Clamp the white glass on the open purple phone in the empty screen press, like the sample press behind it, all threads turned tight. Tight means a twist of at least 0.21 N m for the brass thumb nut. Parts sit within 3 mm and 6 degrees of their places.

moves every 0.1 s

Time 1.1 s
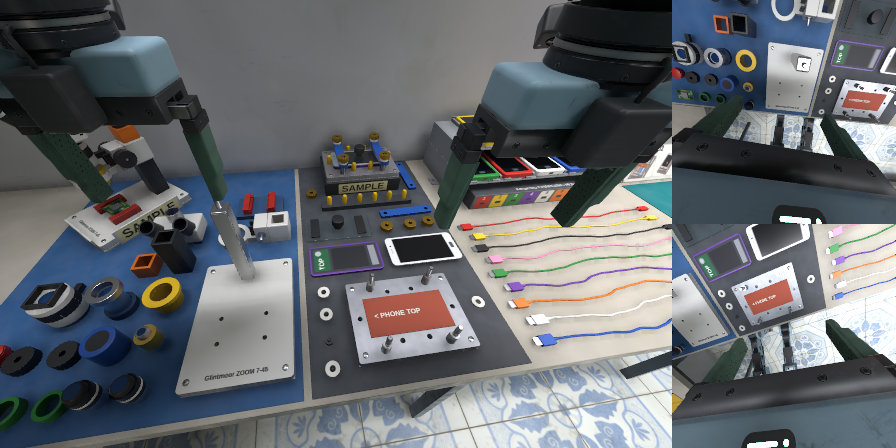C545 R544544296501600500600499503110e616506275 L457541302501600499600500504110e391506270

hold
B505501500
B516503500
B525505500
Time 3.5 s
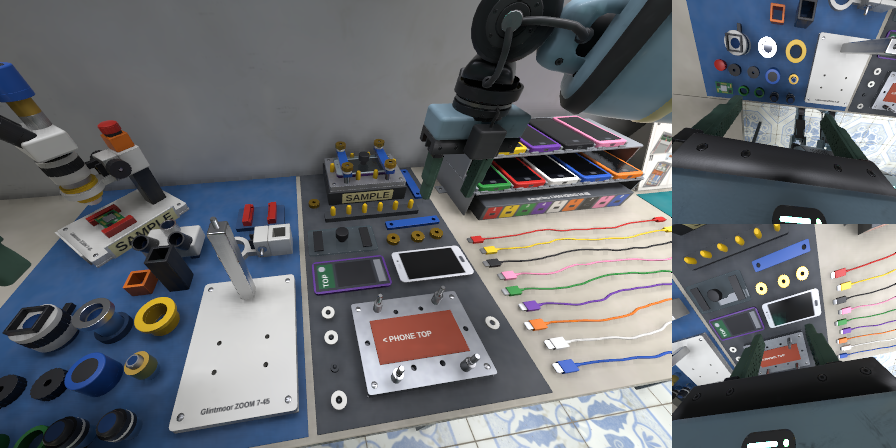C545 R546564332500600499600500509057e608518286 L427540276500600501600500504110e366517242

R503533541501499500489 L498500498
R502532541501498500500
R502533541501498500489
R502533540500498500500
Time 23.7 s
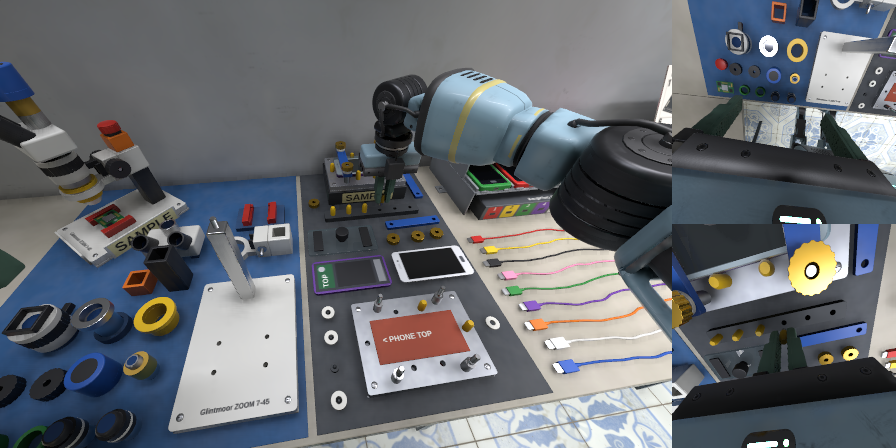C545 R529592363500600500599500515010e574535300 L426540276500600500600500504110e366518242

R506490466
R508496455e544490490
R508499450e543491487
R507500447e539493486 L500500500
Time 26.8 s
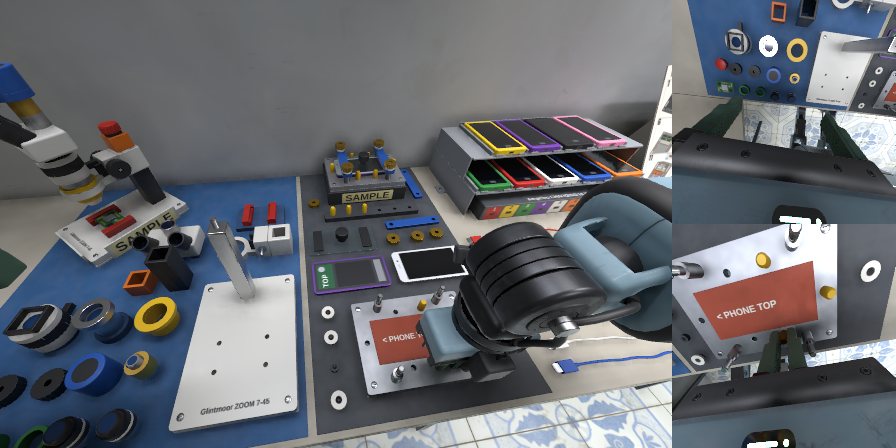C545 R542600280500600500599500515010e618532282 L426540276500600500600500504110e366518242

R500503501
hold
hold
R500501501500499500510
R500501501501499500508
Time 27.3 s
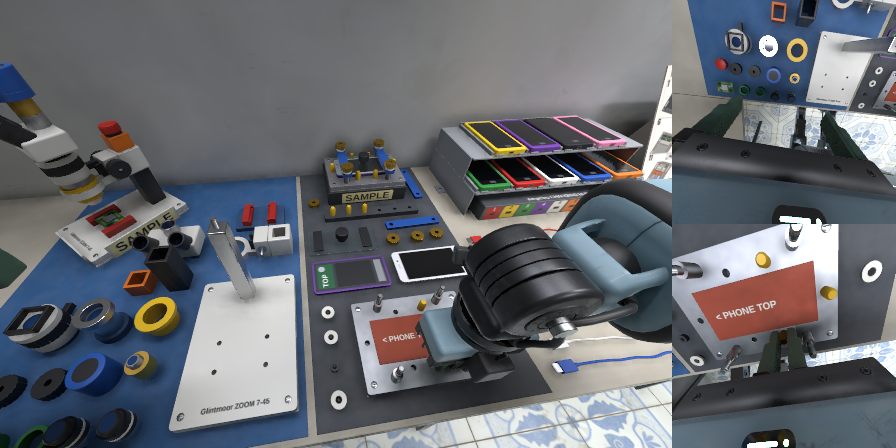C545 R542600280500600500599500515013e618533282 L426540276500600500600500504110e366518242

hold
hold
hold
hold
R500494500
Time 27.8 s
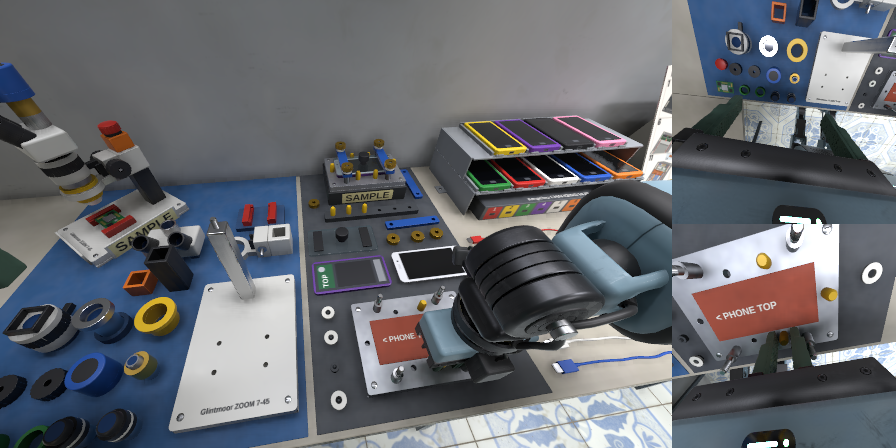C545 R542600280500600500599500516018e618533282 L426540276500600500600500504110e366518242

R500488500
R500484500
R500483501
R498489509e497491500
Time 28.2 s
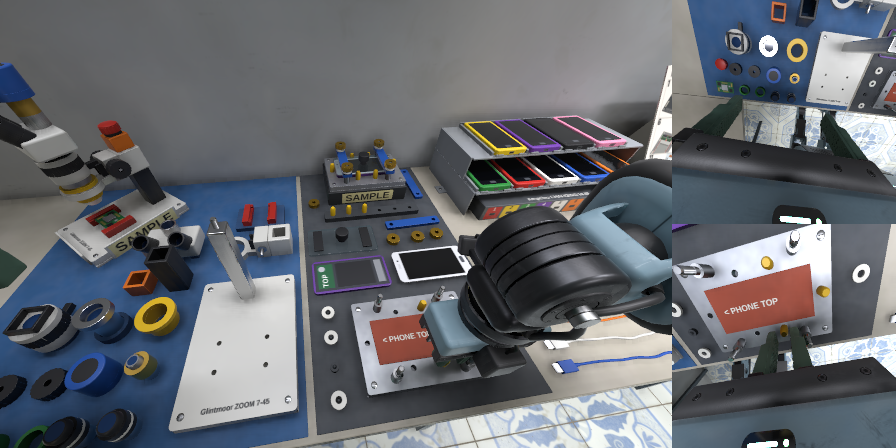C545 R542594280500600501599500516018e619530281 L426540276500600500600500504110e366518242

R495496520
R491499532
R488500542499500500503
R487500548e482501513
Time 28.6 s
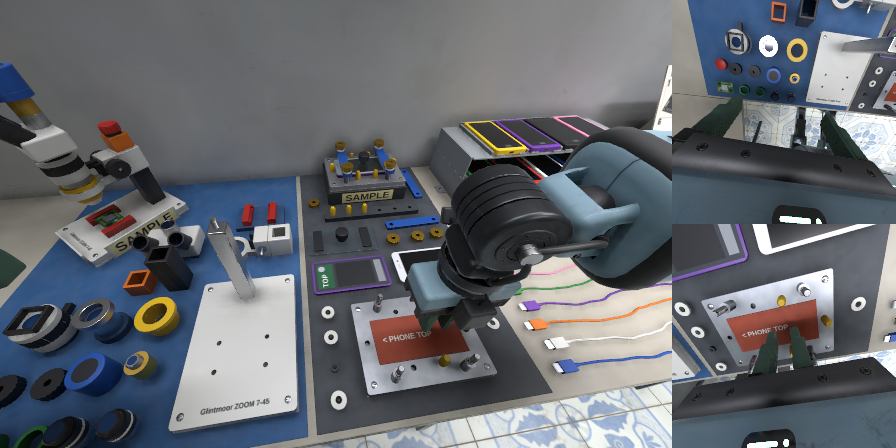C545 R539592291500600500599500516018e615529284 L426540276500600500600500504110e366518242

R487500549e480498513
R487500550
R486500550
R486500550
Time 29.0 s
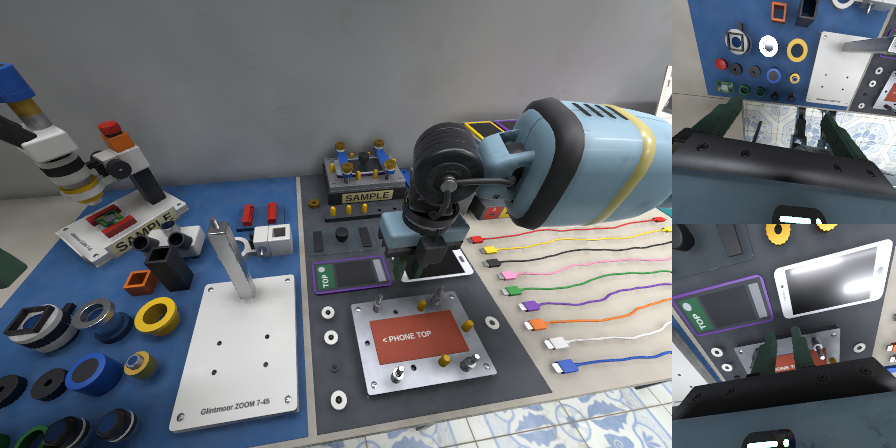C545 R532593315500600499599500515021e605530290 L426540276500600500600500504110e366518242

R487500550
R487500549
R486500550501500500503
R486500550e462501512
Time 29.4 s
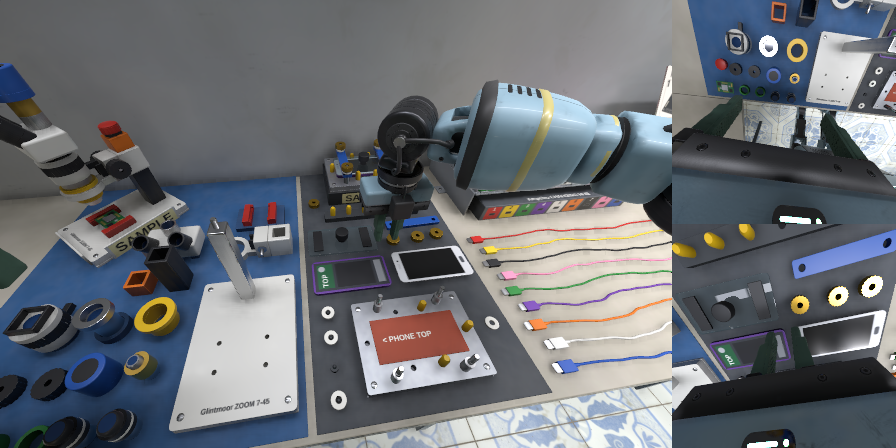C545 R527593337500600499599500515023e591532296 L426540276500600500600500504110e366518242

R487500549
R488500545
R489501540
R491501532
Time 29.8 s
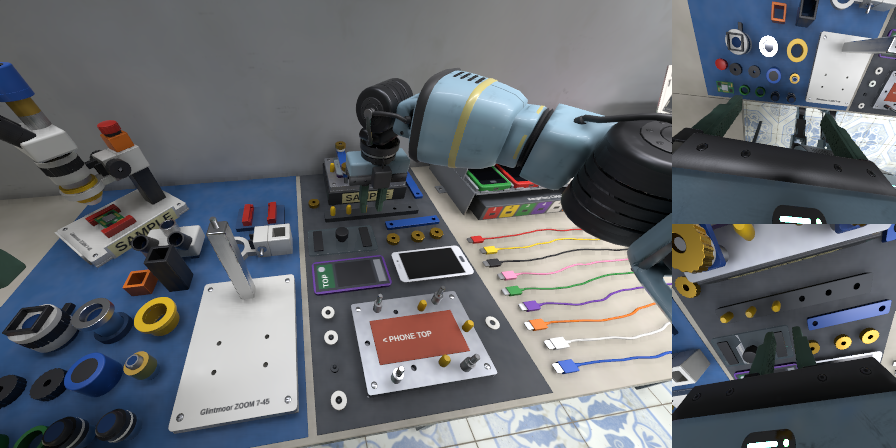C545 R521593357500600499599500515024e573534300 L426540276500600500600500504110e366517242

R494500522
R497500512
hold
hold
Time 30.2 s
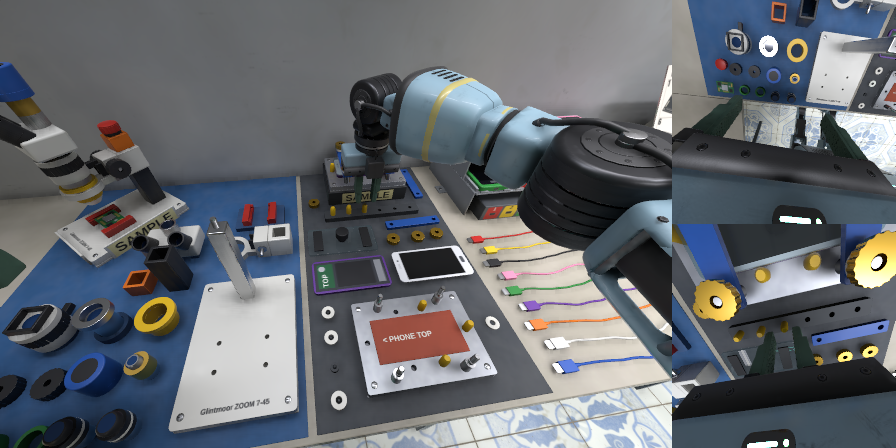C545 R520593363500600500599500515024e564536300 L426540276500600500600500504110e366517242

hold
hold
R500503501500501500500
R500508501
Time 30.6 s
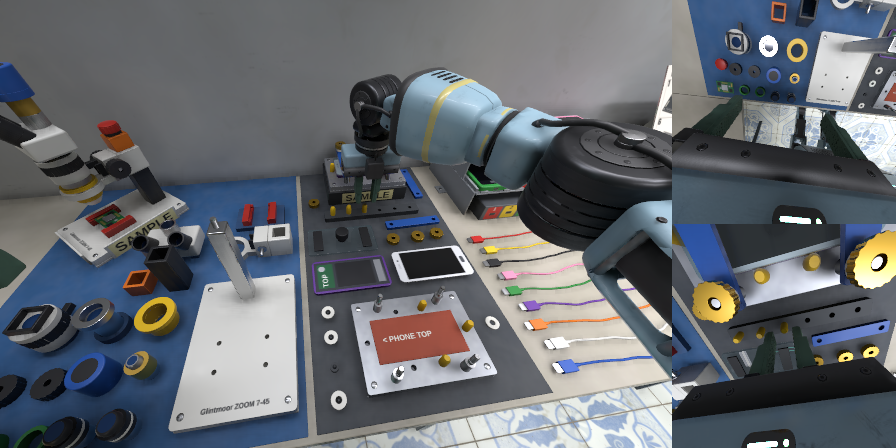C545 R520593363500600500599500515024e564536300 L426540276500600500600500504110e366518242

R500514500
R500516500
R500514500
R500510500
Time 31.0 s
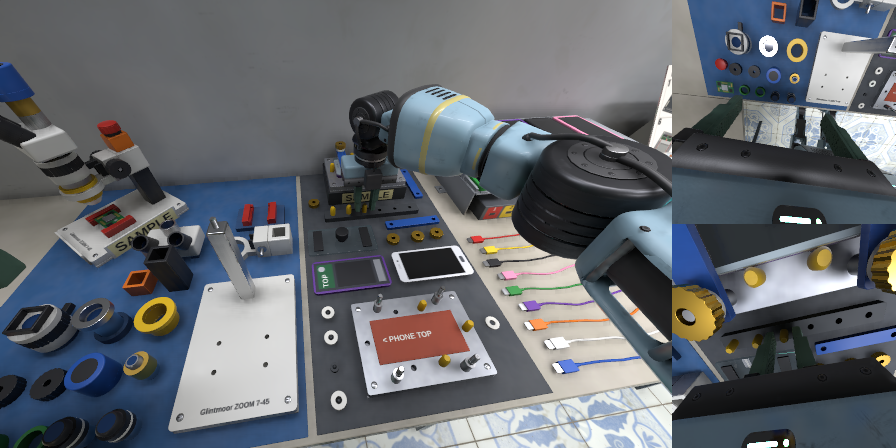C545 R520600363500600500599500515024e564539301 L426540276500600500600500504110e366518242

hold
hold
R500500500500500501476
hold
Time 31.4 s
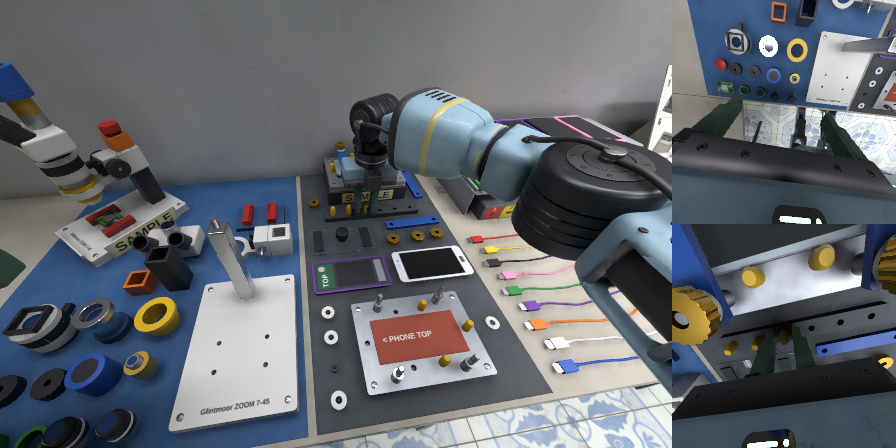C545 R520600363500600500599500515016e564540301 L426540276500600500600500504110e366518242

R500500500500500500500
R500500500
hold
hold
R500494500
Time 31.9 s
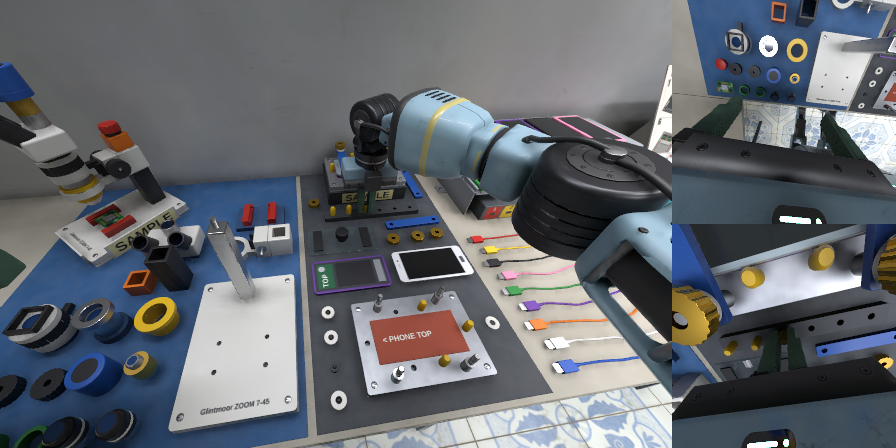C545 R520600363500600500599500515010e564540301 L426540276500600500600500504110e366518242

R500487499
R501482495
R502483489
R503489476
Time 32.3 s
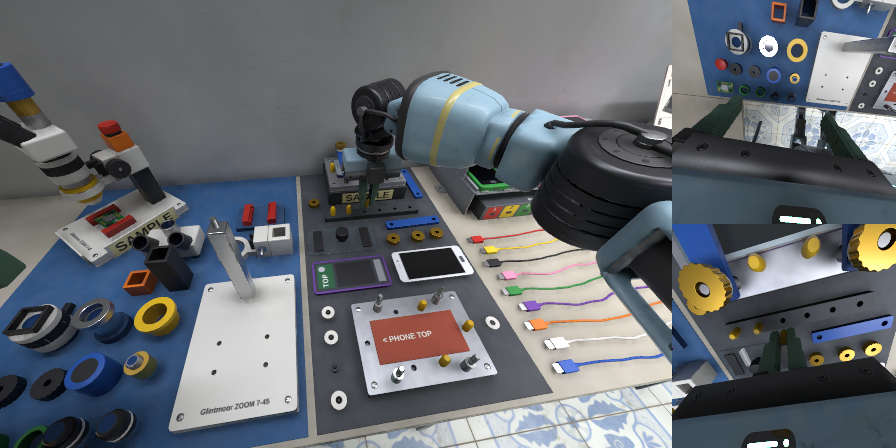C545 R520593360500600500599500515010e568536300 L426540276500600500600500504110e366518242

R504496464
R506500454
R507500448e541491491
R507500446e536490490
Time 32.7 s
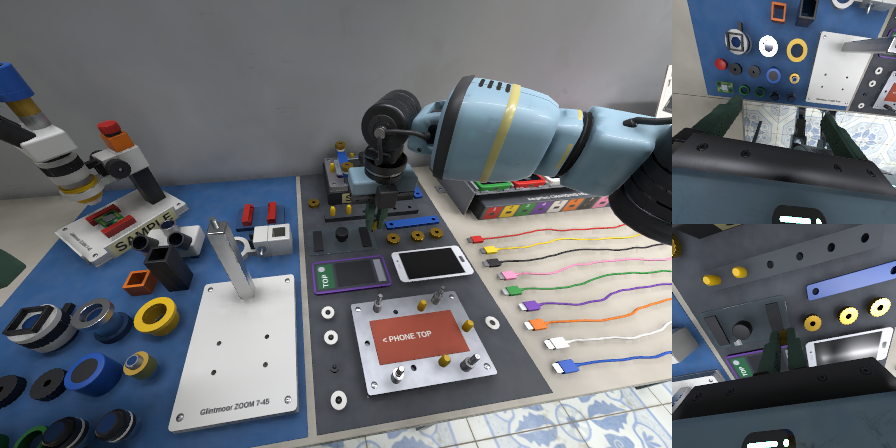C545 R523593339500600501599500515010e586532298 L426540276500600500600500504110e366518242

R507500445
R507500444
R507501445
R506501447
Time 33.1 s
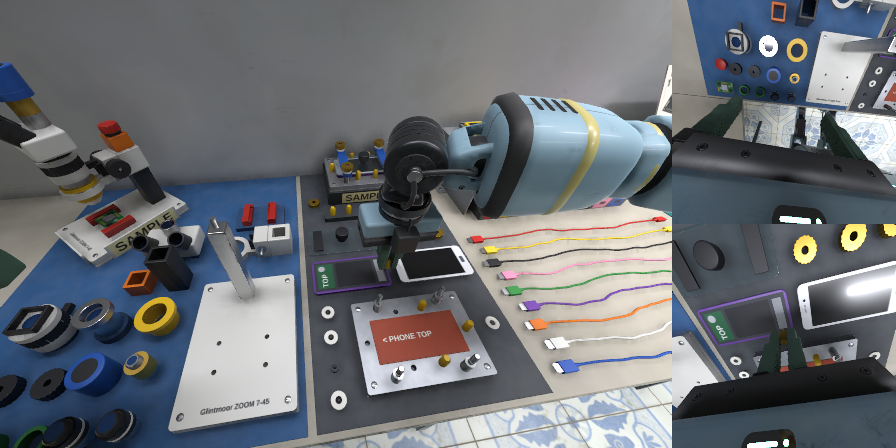C545 R526593315500600500599500515010e599530293 L426540276500600500600500504110e366518242

R506500449e517494491
R505500461
R503501474
R501503487
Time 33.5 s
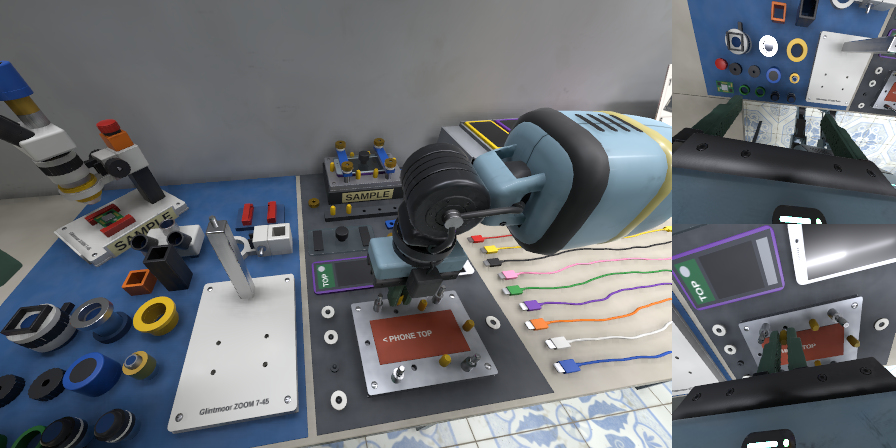C545 R528592300500600500599500514010e604528290 L426539276500600500600500504110e366517242

R500506496
R500507500
R500506501
hold
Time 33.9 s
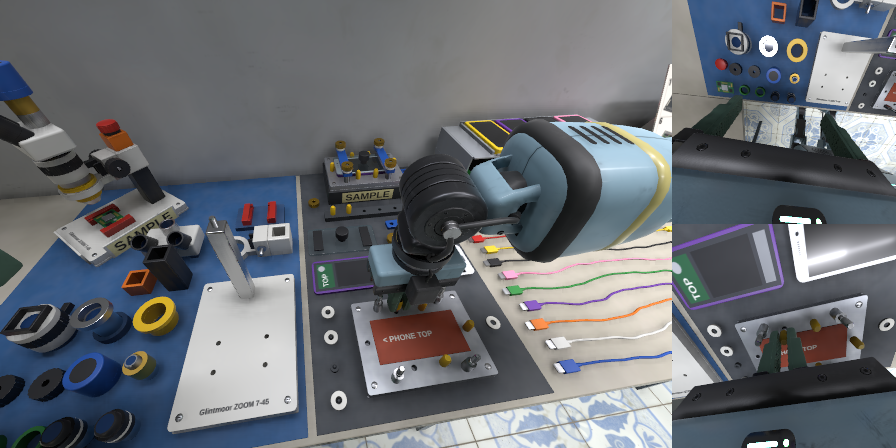C545 R528595299500600500599500514010e604529291 L426539276500600500600500504110e366517242

hold
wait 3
R500502500
R500503500501499499500
R500505500
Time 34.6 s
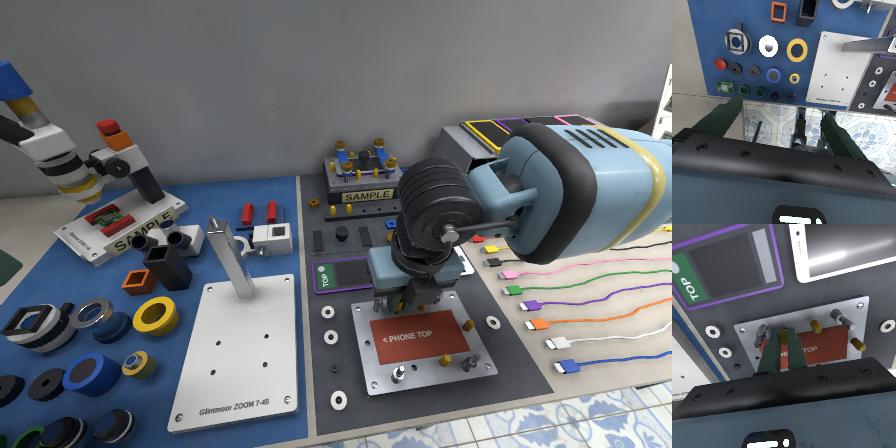C545 R528596299500600501599500515010e604530291 L426539276500600500600500504110e366517242

R500507500500500500500
R501507500
R500508500
R500507500
